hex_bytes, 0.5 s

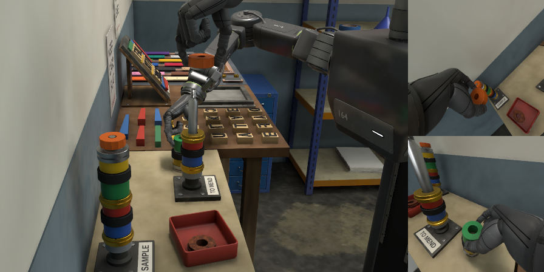R -40 424 972, 21 81 -55, -94 0 -35, 23, tips 13 15 104, 13 64 105, 6 36 59, -8 34 53, -17 33 48. L 0 152 649, 0 100 0, 100 0 0, 20, tips 12 -17 104, 12 -61 105, 5 -37 53, -8 -36 47, -18 -35 42. Base. Camera 1346, 1 39 92, 100 -3 0

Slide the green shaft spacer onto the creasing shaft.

BAE8364CA800800800E7180780C7FF8008008008008017D28017FD7E07FC8017E3800800800800800800F068117FF7FF800800800800800800800800800800800800800800800
